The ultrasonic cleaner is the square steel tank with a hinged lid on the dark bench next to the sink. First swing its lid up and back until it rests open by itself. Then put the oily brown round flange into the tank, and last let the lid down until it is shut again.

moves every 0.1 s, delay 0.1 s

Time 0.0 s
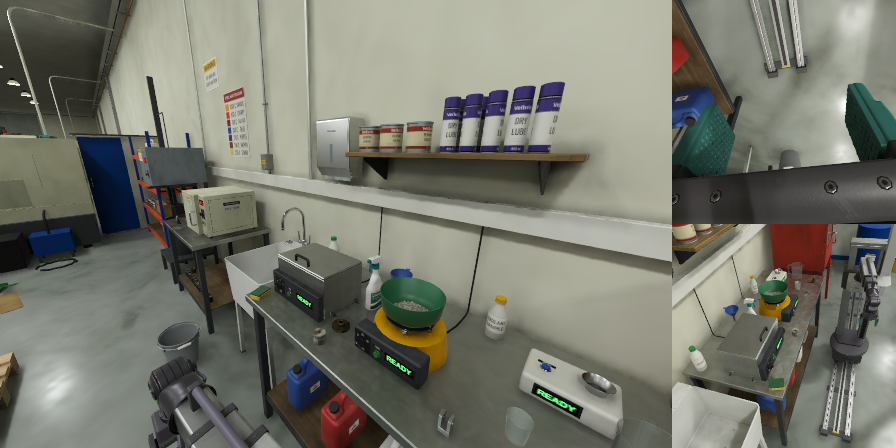C517 R412663354500600500428500431094e432615338

hold
R500497500
R500491500e500491500
R500483500e500484500
R500476500e500479500
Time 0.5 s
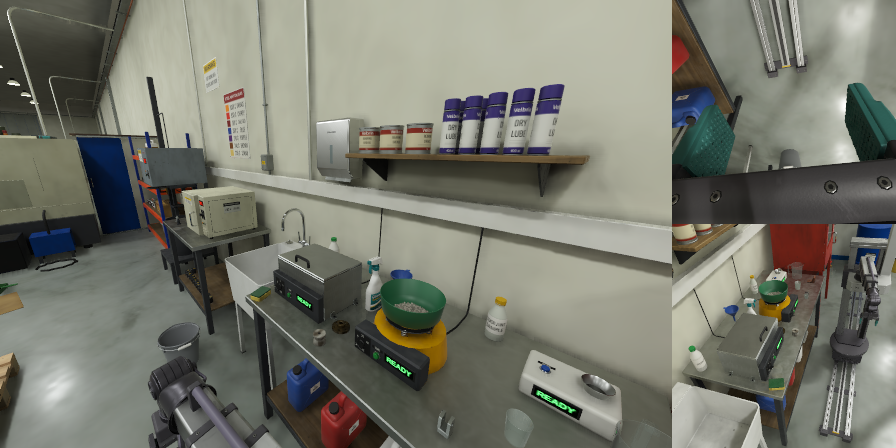C517 R412663354500600500428500431094e432616338

R500471500e500477500
R500471500e500477500
R500471500e500478500
R500472500e500478500
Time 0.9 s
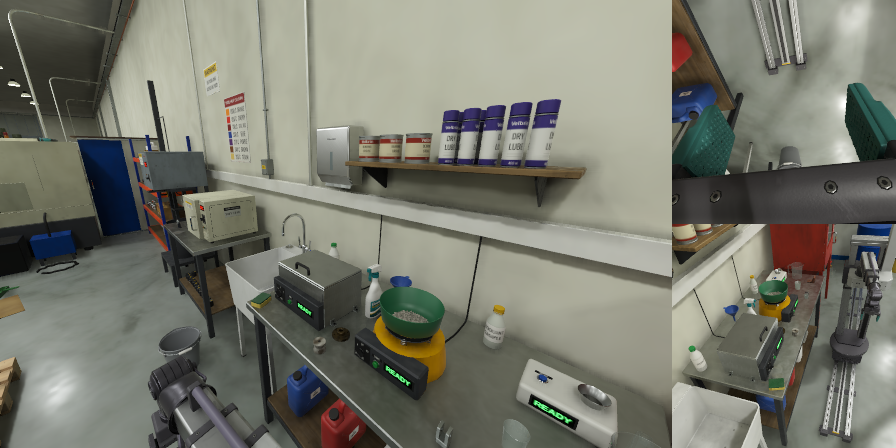C517 R412663354500600500428500431094e432616338

R500476500e500478500
R500483500e500483500
hold
hold
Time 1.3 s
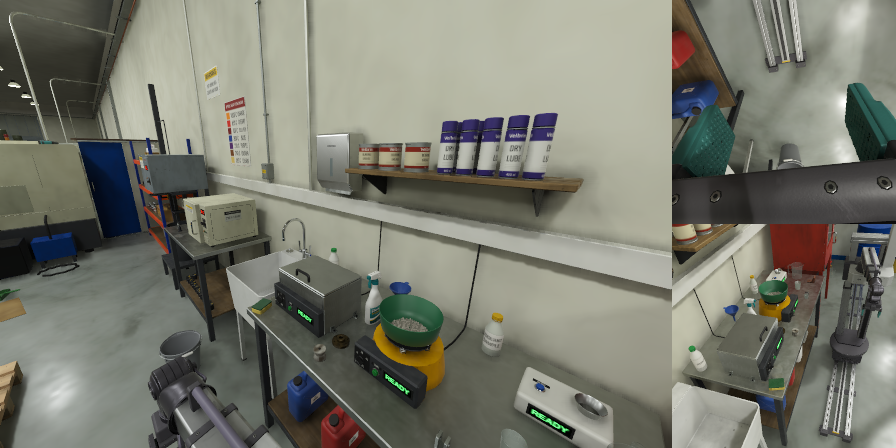C517 R412663354500600500428500431094e432615338

hold
hold
hold
B502500498
B508500491
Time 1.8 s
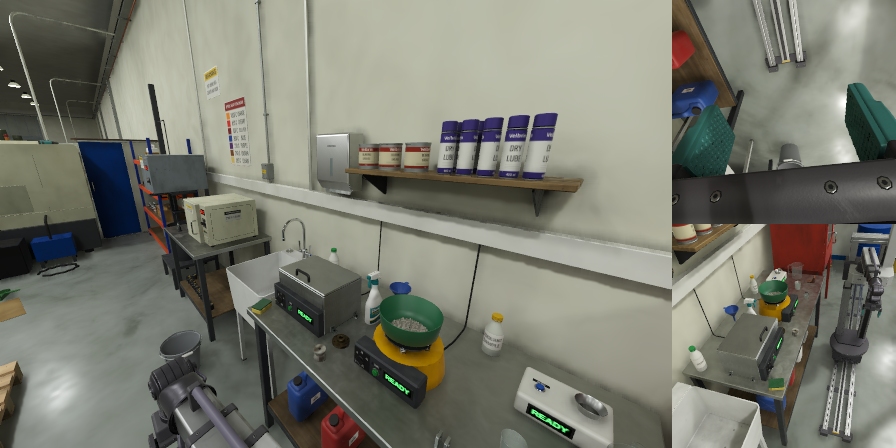C517 R412663354500600500428500431094e432615338

B518500481
B528500472
B537501463
B545503454
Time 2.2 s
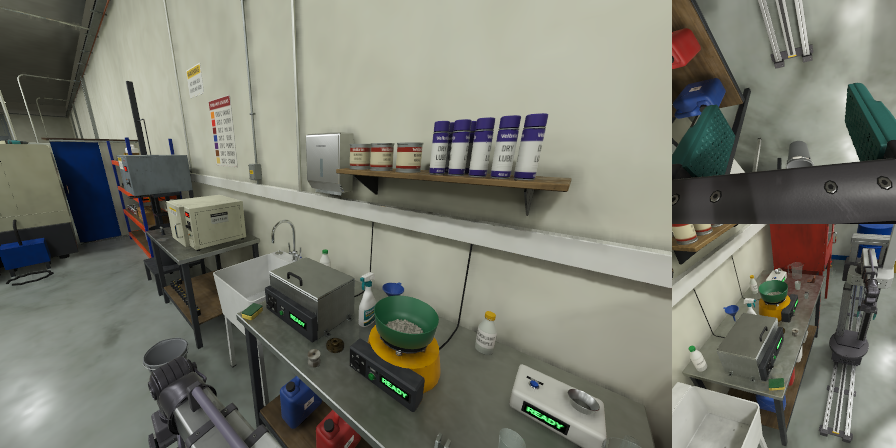C516 R412663354500600500428500431094e432615339

B552504447
B558507442
B562511437
B565513434
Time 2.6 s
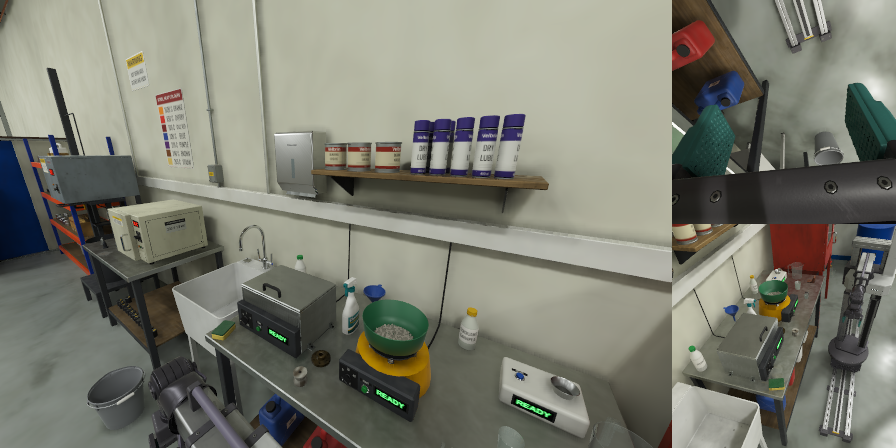C517 R412663354500600500428500431094e433615334

B566517433
B564521433
B562523434
B558525438
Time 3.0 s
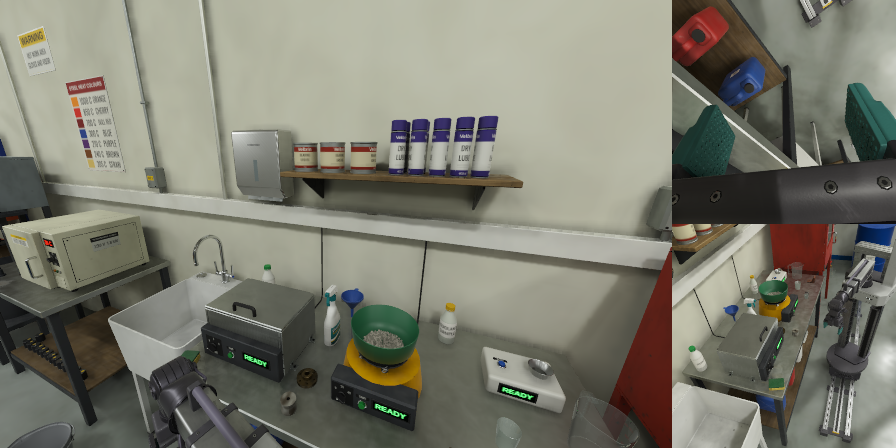C517 R412663354500600500428500431094e432615338

B553526441
B546526446
B538524454
B531520462
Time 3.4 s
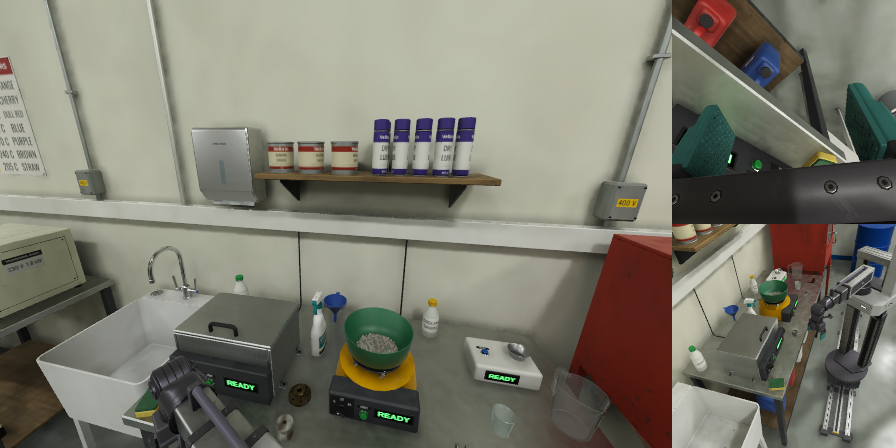C517 R413664354500600500428500431094e434615336

R501500500 B523516471
B515512480
B507506490
hold
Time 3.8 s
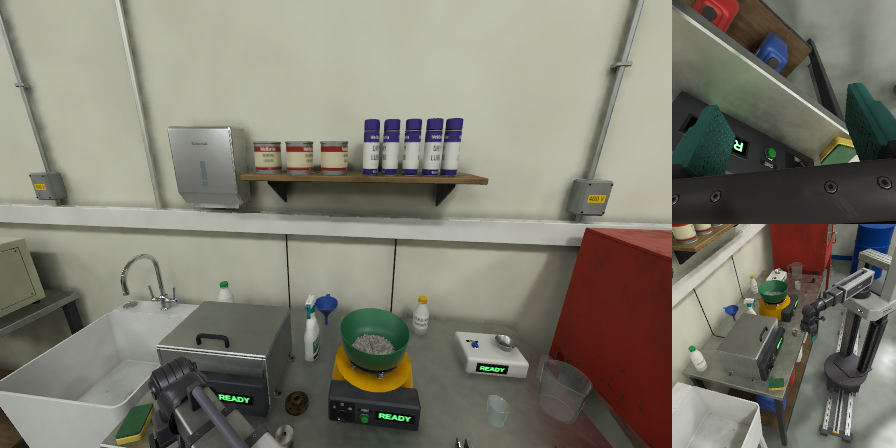C517 R413663354500600500428500431094e433615338

hold
hold
hold
hold
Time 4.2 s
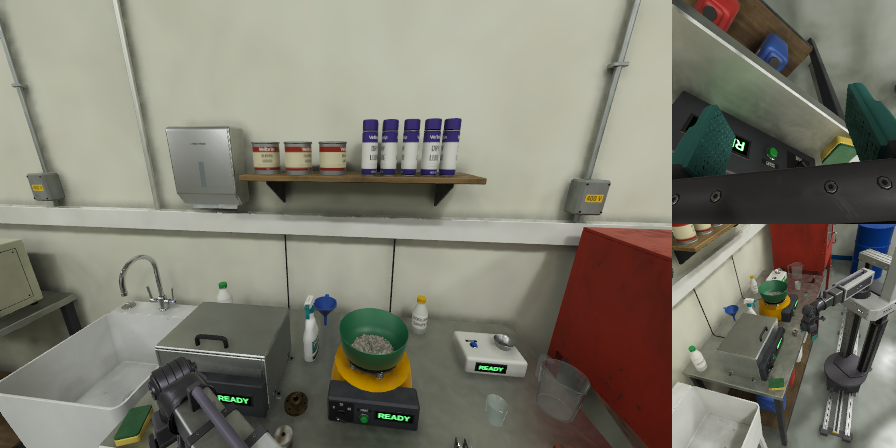C517 R412663354500600500428500431094e432615338

hold
hold
R493500515504495499490
R486499531509490498476
R482499542512487497500
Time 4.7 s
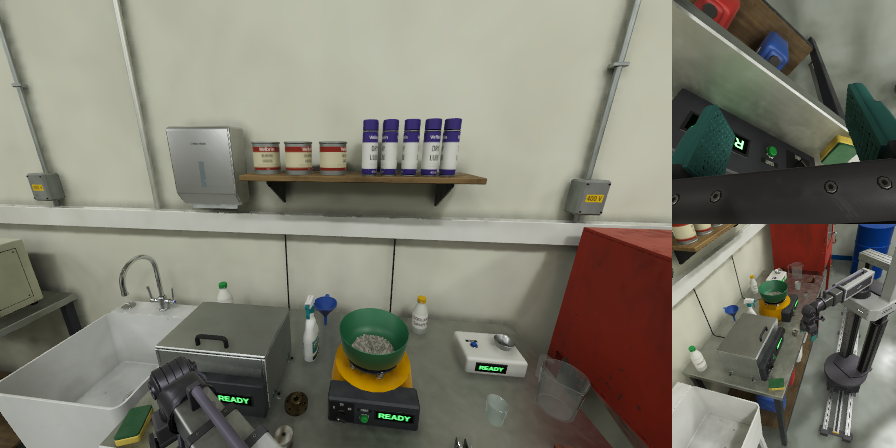C517 R411663356500600502430502429094e431615340

R480497546514485497462
R479495549515483496500
R479494549515483494469
R479493549514484493500
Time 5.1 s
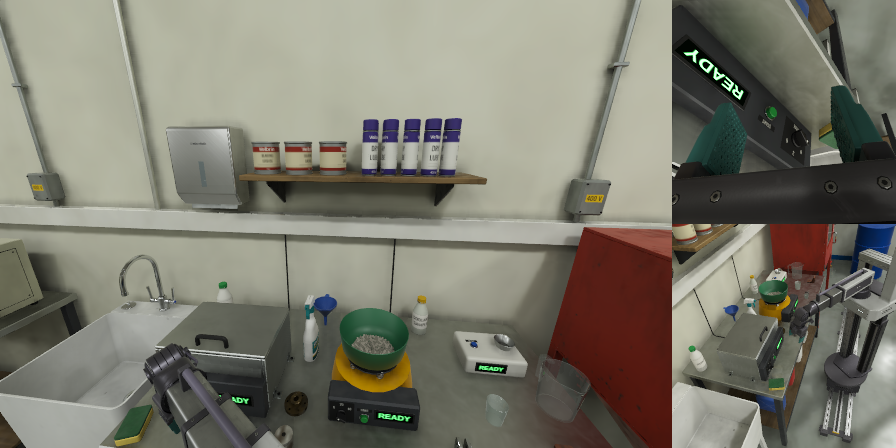C517 R403662375502598521447519417067e421615349

R479492547514484493500
R479490547514483492500
R480489546514484491500
R483490540512486492500
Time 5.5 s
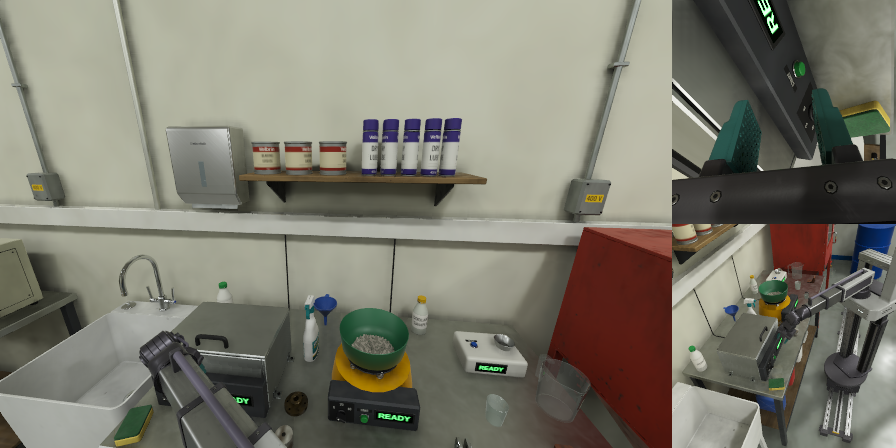C517 R394659395505591541471540413045e411615359

R486491531509489493500
R492494517506494496500
R497497506
hold
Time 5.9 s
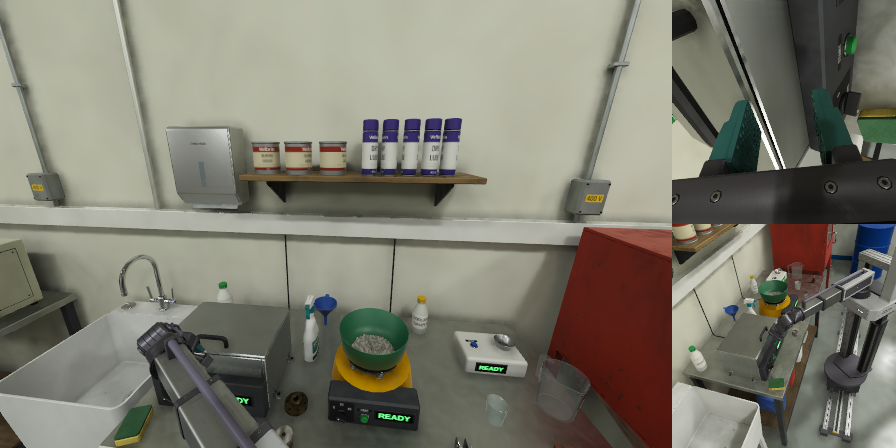C517 R388656408506585553490553416045e404615366

hold
R507499506501500500500
R513498512502500499500
R512498515
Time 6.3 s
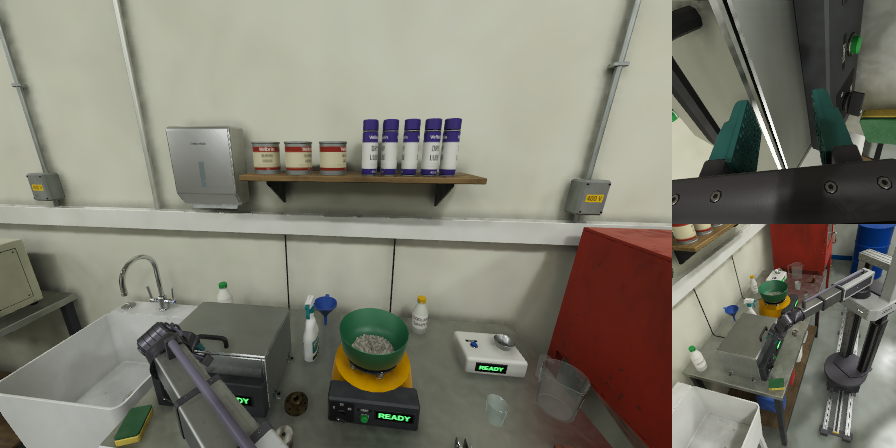C517 R389655409506584554490555417045e405615367

R508499515501500500500
R504500511
R502499507
R500497505503500500500
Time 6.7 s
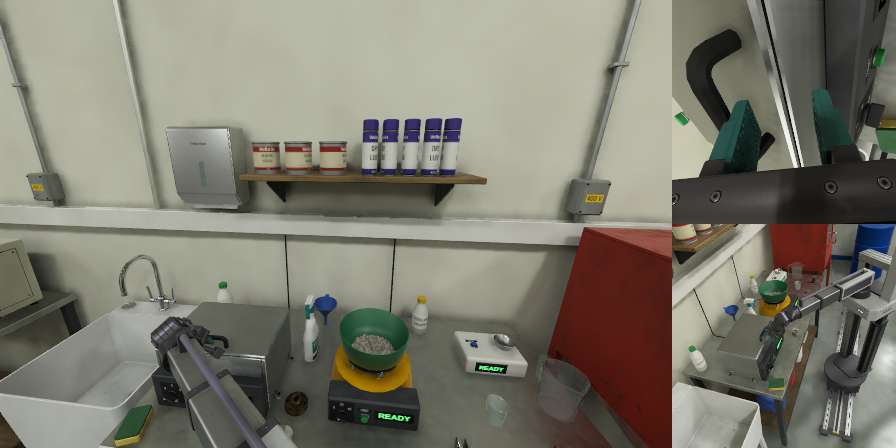C517 R393655415507583556490556418045e408615371

R500495504506500499500
R500491506509499499500
R501487508512499499500
R501483511515500498500
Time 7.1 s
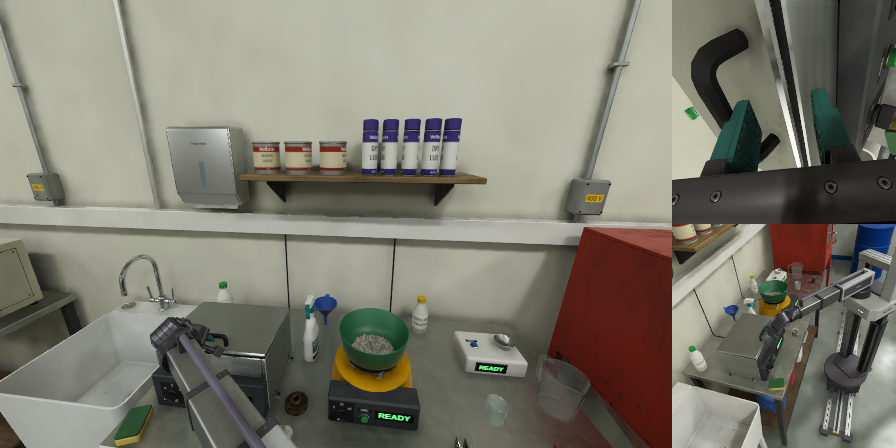C517 R393653417507579561491562422044e408615370

R501482512516500498500
R501481513516500498500
R501480514515500498475
R502478517515500498500
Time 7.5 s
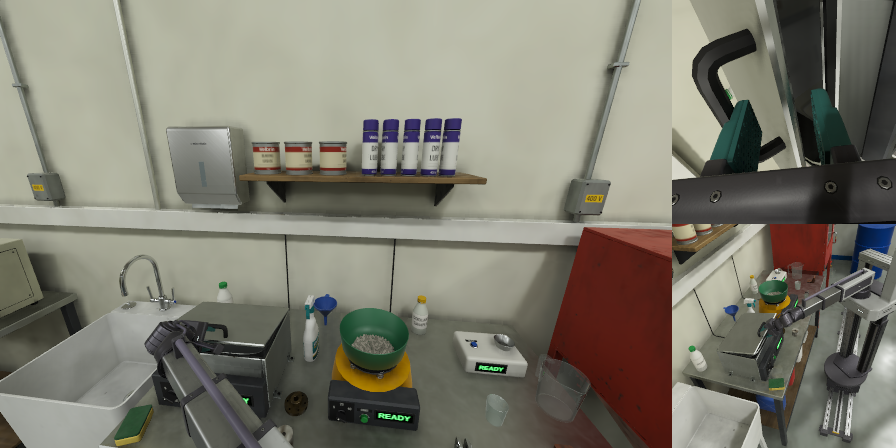C516 R394645420509563577493577437044e408615367

R502477518516500498500
R502479516514500498500
R502482513512500499500
R501483508510500499500
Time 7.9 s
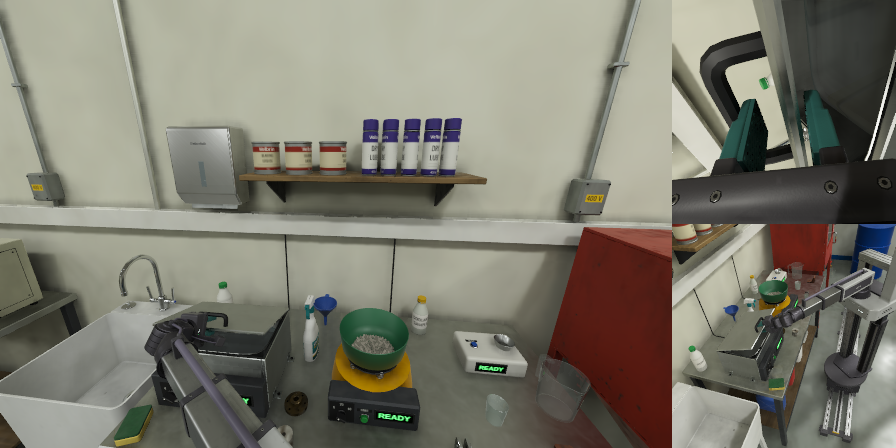C517 R394637426511545588495589455029e408615367

R501484504510502499500
R500482501511504497500
R500479500513505496515
R500474503515506494500
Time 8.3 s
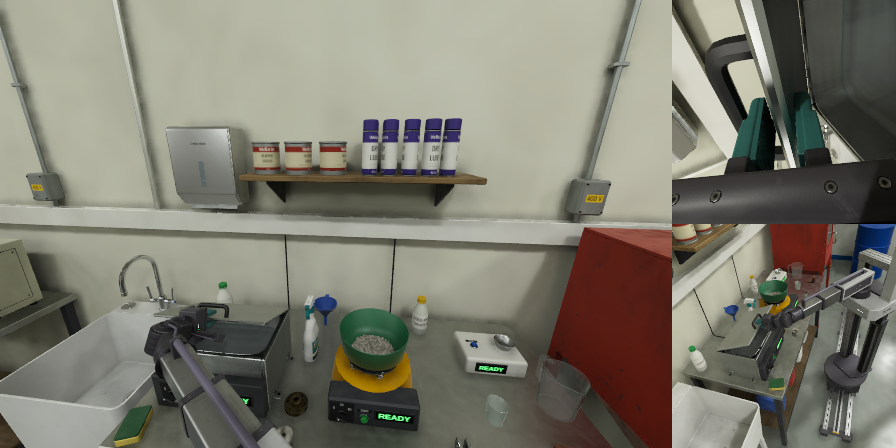C517 R395630428514532594496595468020e407615366

R500470508517506493527
R500468511518504492500
R500467513518504492532
R501468517518504491500
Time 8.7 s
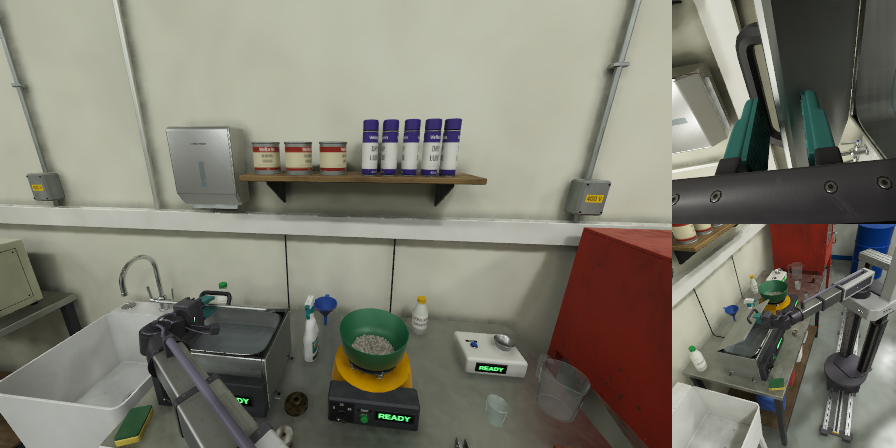C517 R395619431524508597504599491034e402615368

R502468522518503490516
R504468529517502490500
R506469536516503490500
R508474544513502492500
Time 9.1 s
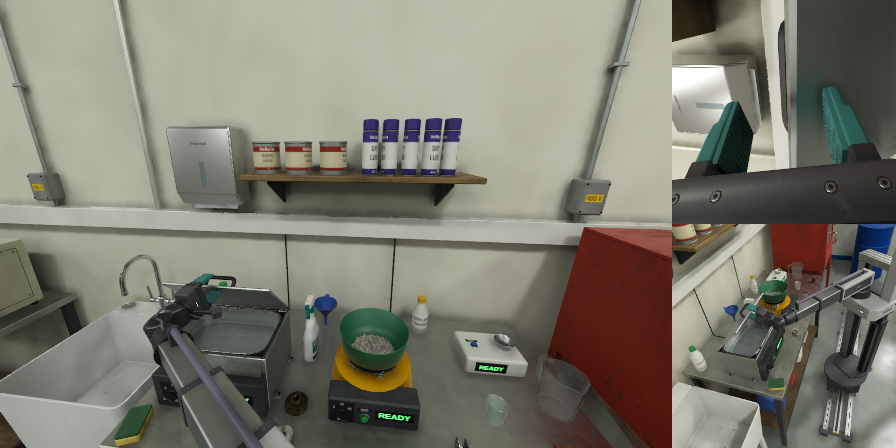C517 R395605440527481594518597515060e400615377

R509481549510501494500
R509491552
R509501553501499499503
R508506550497498501500
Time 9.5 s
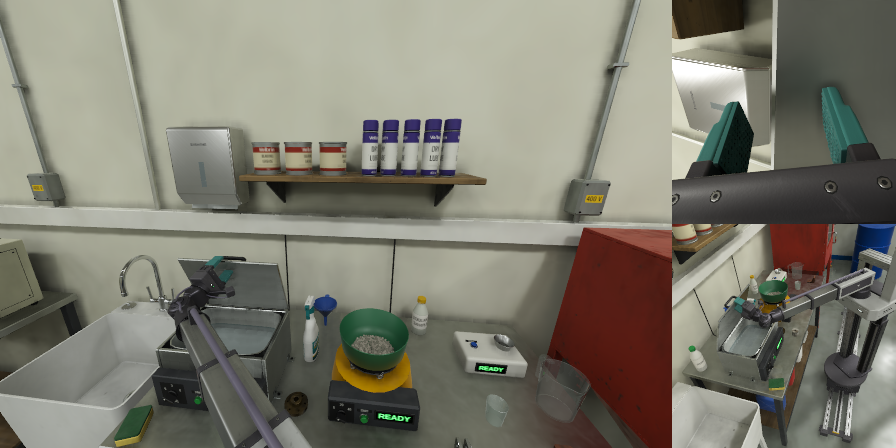C516 R398598459527465590526592528059e402615397

R507508544495498501500
R505508535495499501500
R503506526496499501500
R502504514
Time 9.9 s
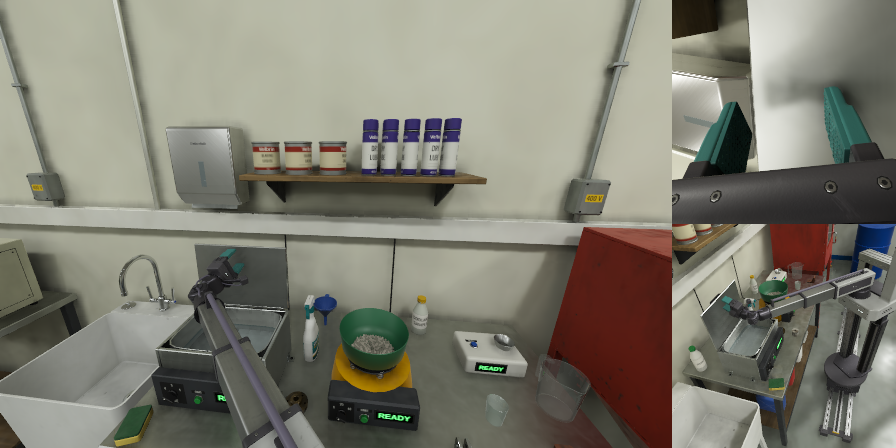C517 R401600478525470592525594524062e404615413

hold
hold
R500500500
R499501498499500500500
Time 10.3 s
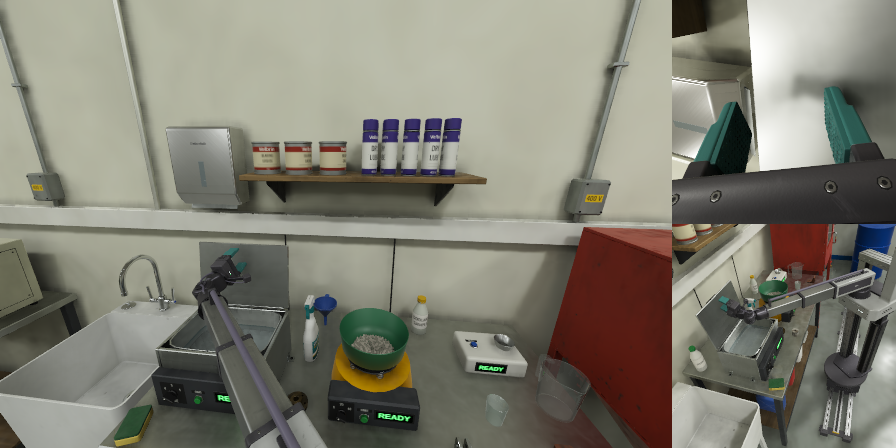C517 R401601481525472593524595522062e404615416

R496505482496499498500
R495510466492500494500
R508517462486503490500
R523523468482505487500
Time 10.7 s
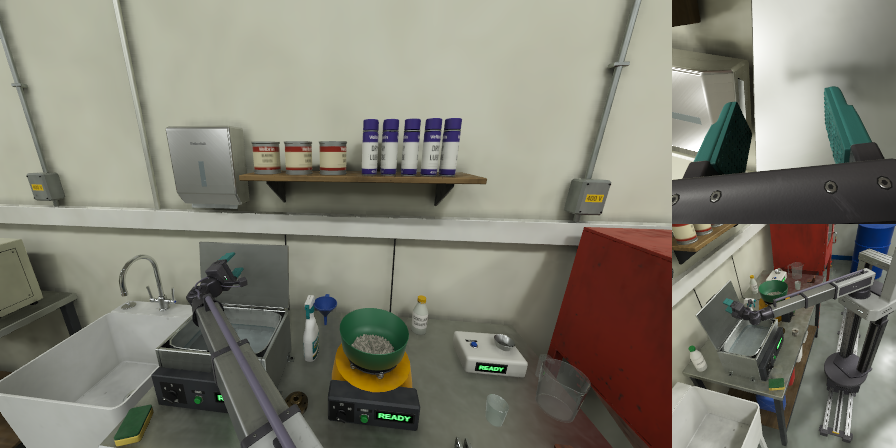C517 R400603474523476594528595517062e404615409

R536525476481506486500
R541524480481506487500
R544524481481505488500
R544524482482504488500
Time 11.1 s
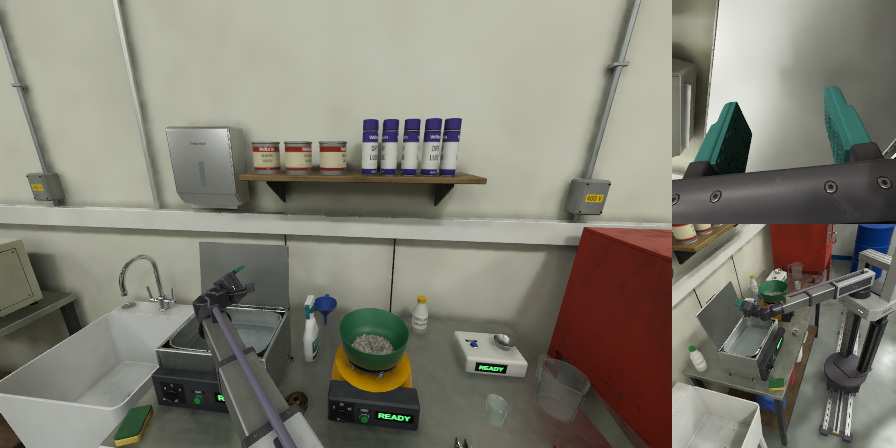C517 R416614461529499596548586486062e415615396

R543523482482503489500
R543523481482502489500
R544522480482501490500
R545521481483501491500
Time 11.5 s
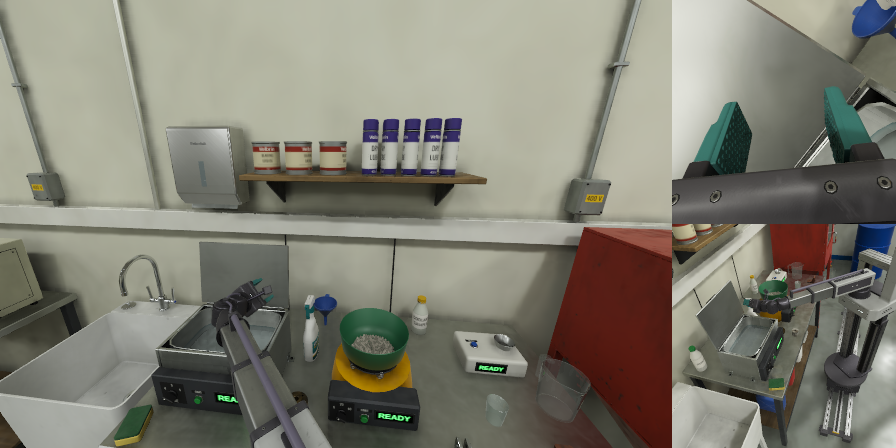C517 R434623453534518592561570464062e431615389

R543521480482500491500
R541522479481498491500
R536524475479495490500
R531526473477493490500
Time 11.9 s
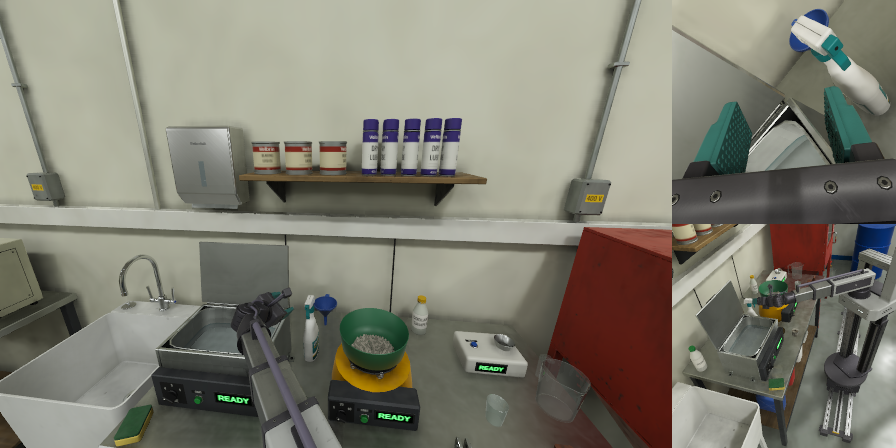C517 R453633444536537586571549449062e446615382

R525526471477490491500
R520525470478488492500
R515524470479485492500
R510522470479483493500
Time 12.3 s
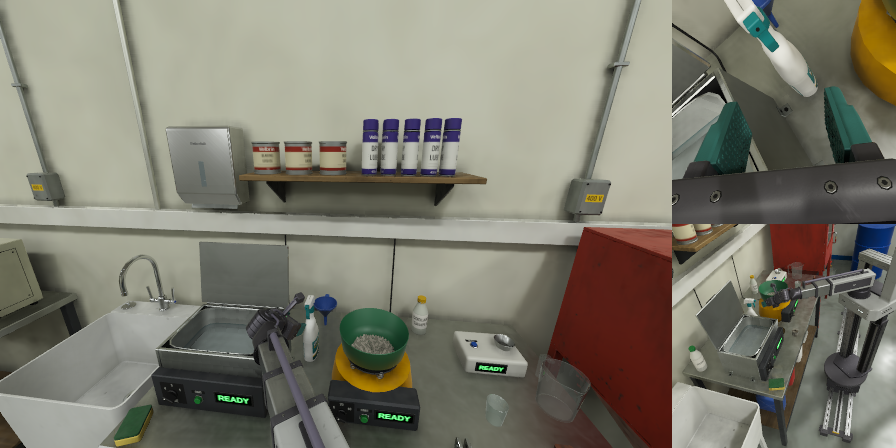C517 R463643432529558576584522451062e459615374

R505521470481481494500
R501518471483480496500
R498516471485479497500
R496513474487481498500
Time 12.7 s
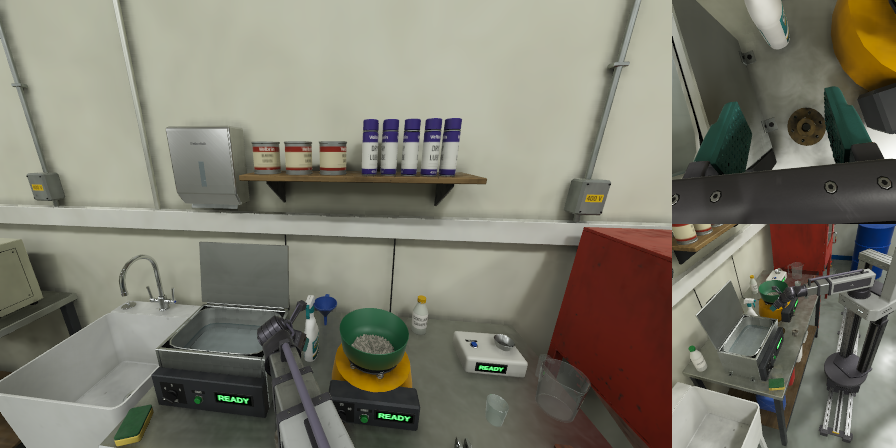C517 R465651419515575564596504474062e468615366

R496508484492488499500
hold
R500501500
R500501500500500500500
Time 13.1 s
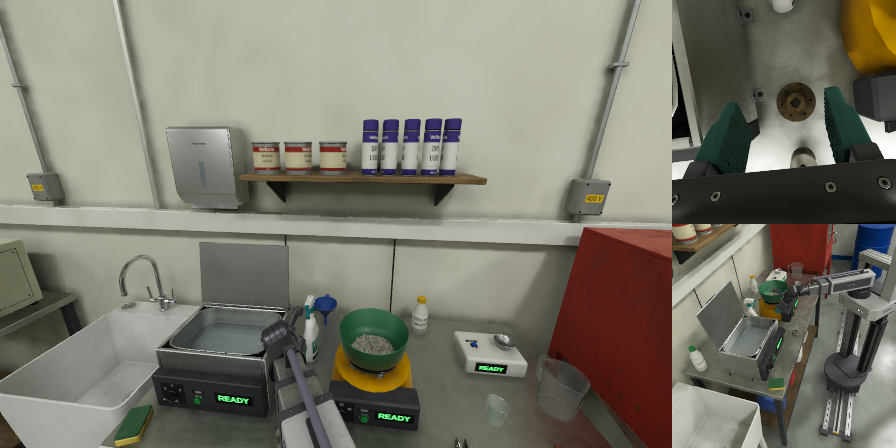C517 R464654413507581559599500488062e471615362

R500501500
R500503500
R500508501e500508500
R500515500e500515500
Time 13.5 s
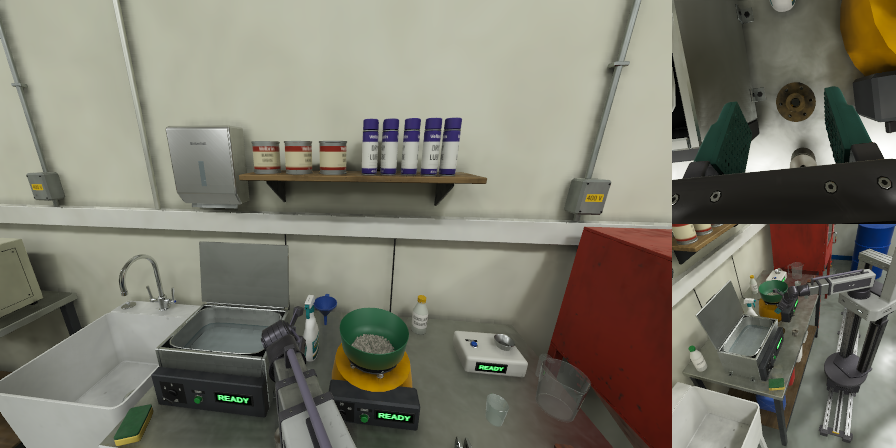C517 R464654413507581559599500488062e471614362

R500522500e500520501
R500527500e500523502
R500529500e500523503
R500529500e500522502
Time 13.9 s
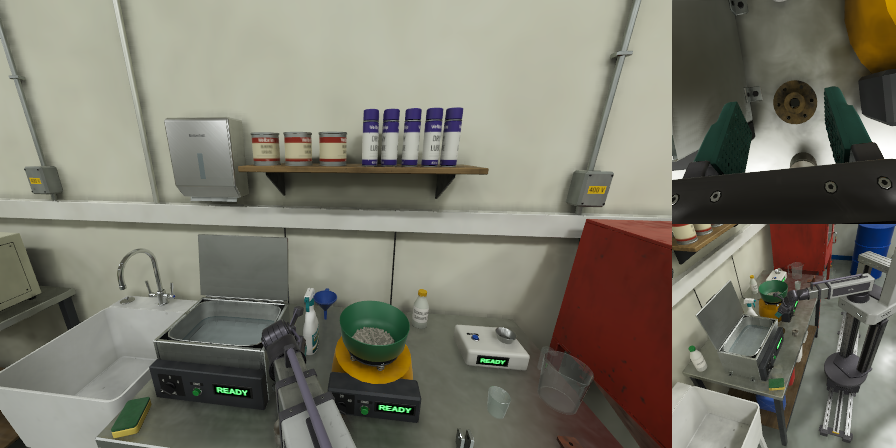C517 R464654413507581558599500488062e471613363

R500527500e500522501
R500527500e500522501
R500527500e500522500
R500527500e500522501
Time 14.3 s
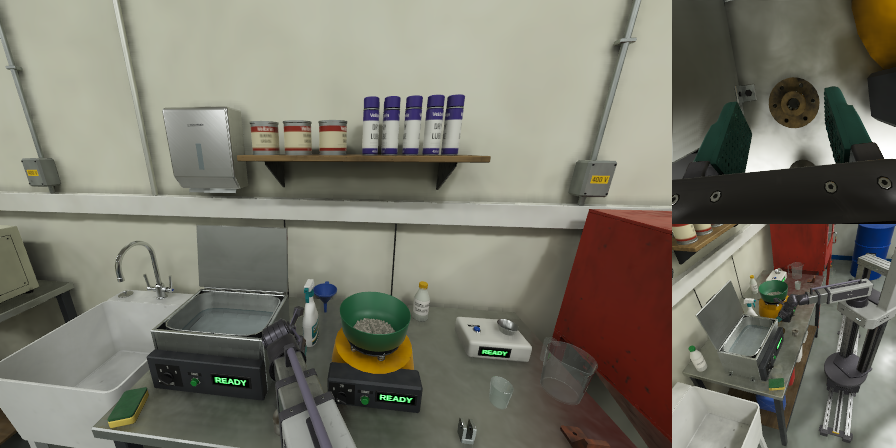C517 R464655413506582557599500488062e471613363

R500527500e500522501
R500527500e500522501
R500527500e500522501
R500526500e500522500
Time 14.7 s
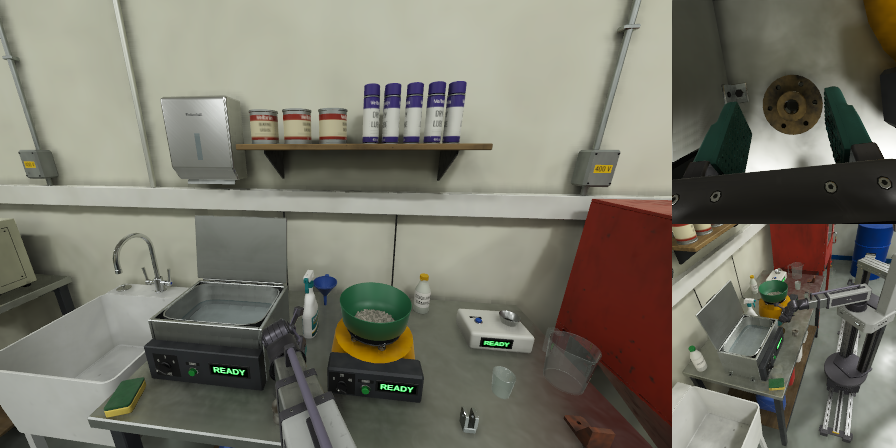C517 R464655413506582557599500488062e471613363

R500526500e500522500
R500523500e500522499
R500518500e500520498
R500510500e500511498
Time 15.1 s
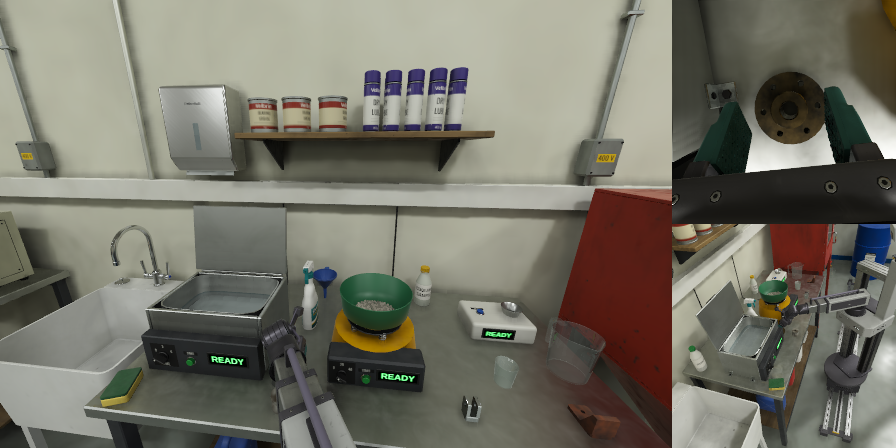C517 R464654413507581558599500488062e471613363

hold
R500499500
hold
hold
R500507501493500501500
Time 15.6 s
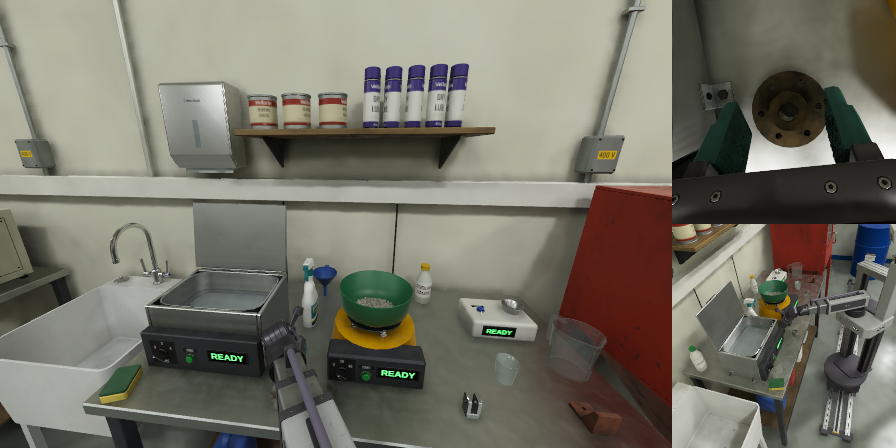C517 R464654413507581559599500488062e471615362

R501513502485500501500
R501515502482500502500
R500514501482500502500
R500512499481500502500
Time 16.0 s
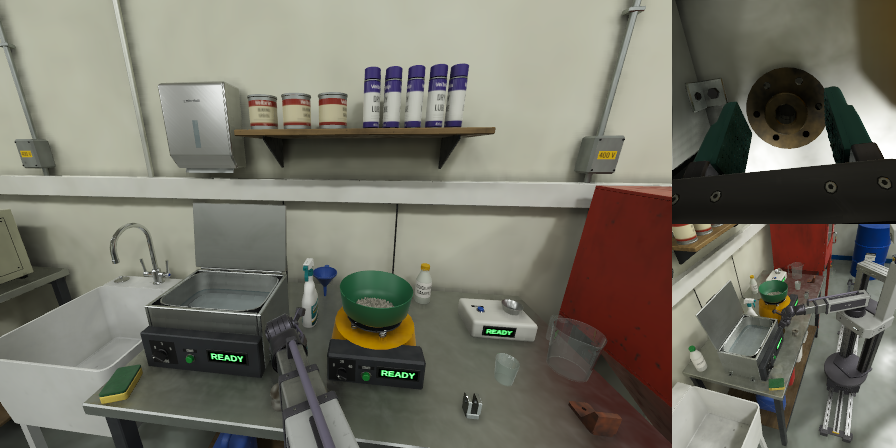C517 R464658414505590544599500488062e471615369

R500510499481500502500
R500507499483500502500
R500505499484500502500
R500504499484500502500
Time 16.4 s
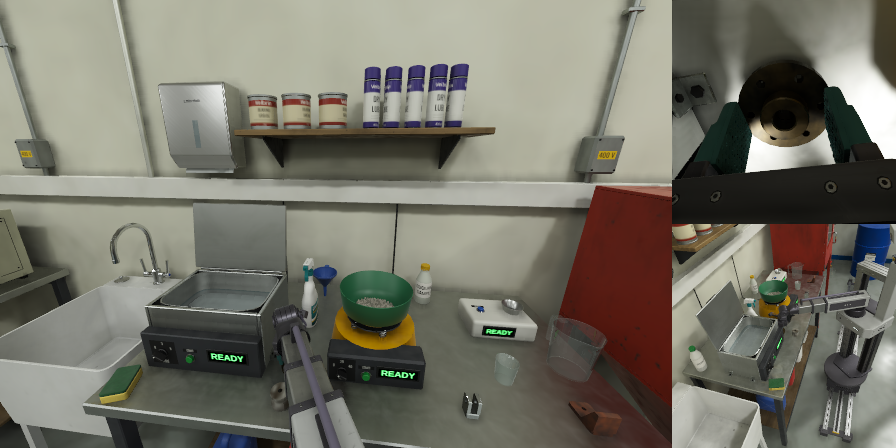C517 R464662414503598519599500488062e472615381

R500502499485500502500
R500501500491500501500
hold
hold
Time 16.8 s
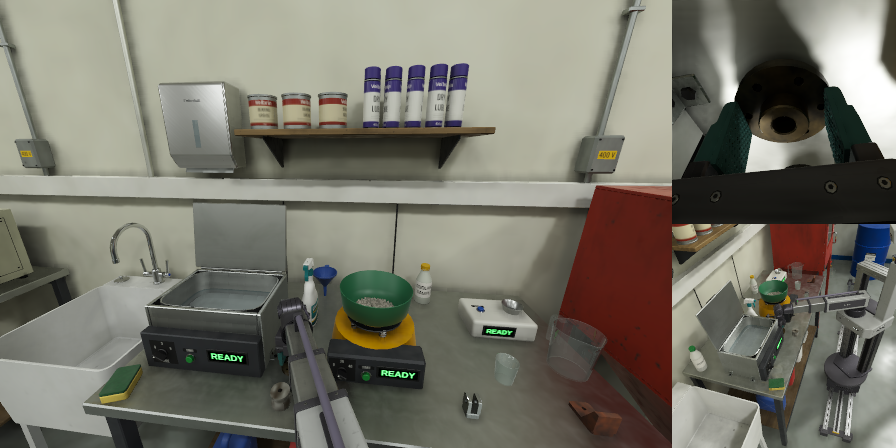C517 R464663413500600500599500488062e472615390

R500500500500500500460
R500500500500500500460
R500500500500500500460
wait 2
R500500500500500500464
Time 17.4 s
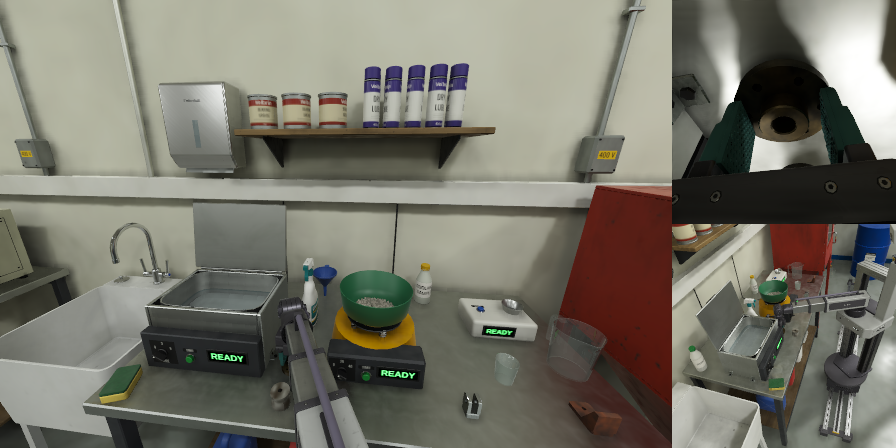C517 R464663413500600500599500488052e472615390

hold
hold
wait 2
R500499500
R500495500e500495499
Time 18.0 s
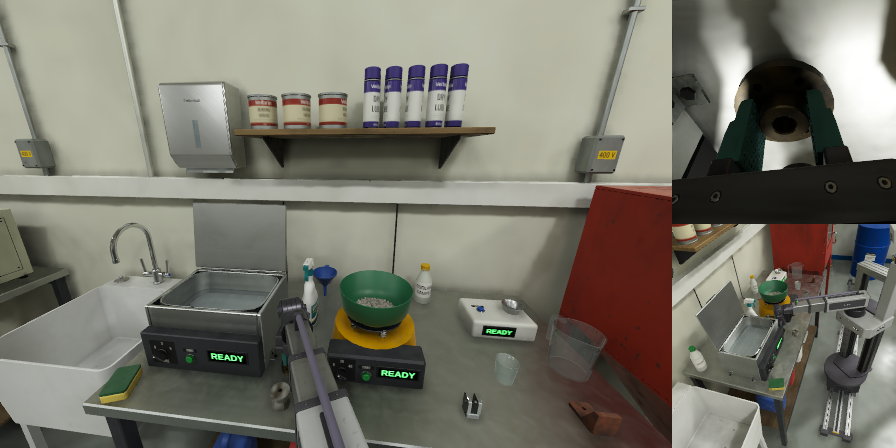C517 R464663413500600500599500488037e472615390

R500490500e500490499
R500485500e500485499
R500479500e500481499
R500474500e500478499
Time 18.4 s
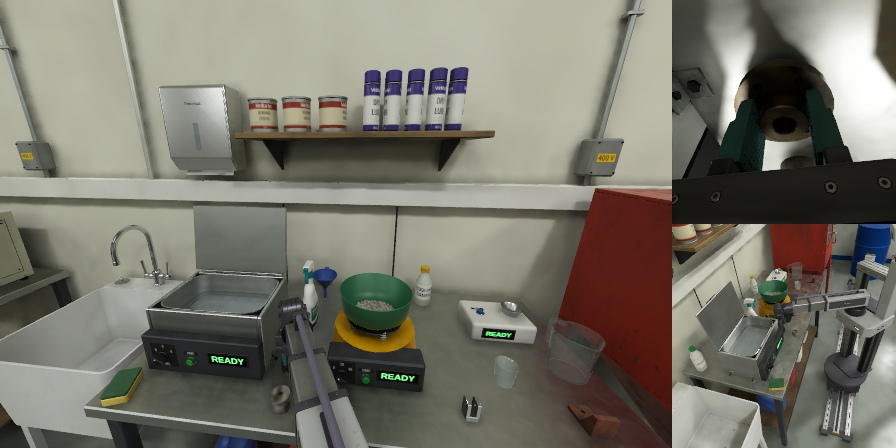C517 R464663413500600500599500488037e472615390

R500471499e500477499
R500469500e500477499
R500469500e500478499
R500469500e500478499
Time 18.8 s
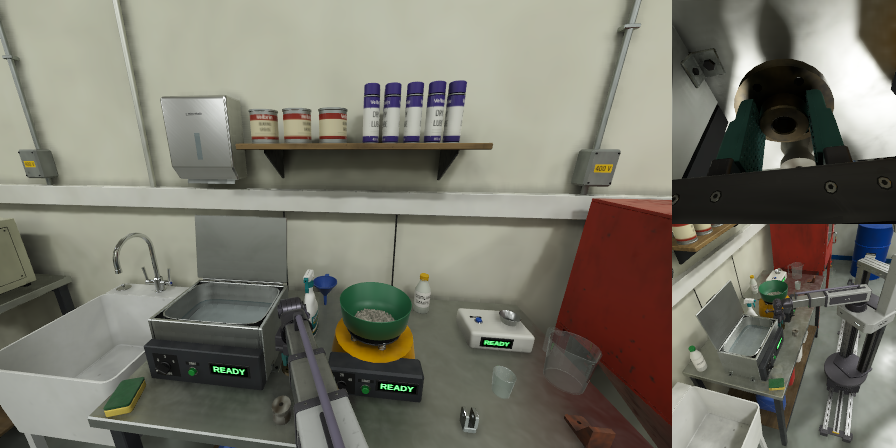C517 R464663413500600500599500488037e472615390

R500470499e500478499
R500469500e500478499
R500469500e500478499
R500469500e500478499
